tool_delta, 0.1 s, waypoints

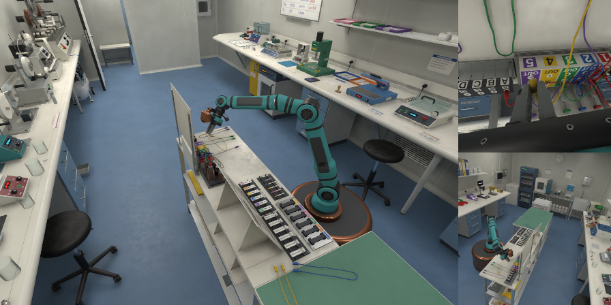R -144 861 1424, -46 81 -37, 62 -1 -78, 11. Camera 981, 0 59 81, 100 1 0

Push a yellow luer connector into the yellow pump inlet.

R465514527517468517489
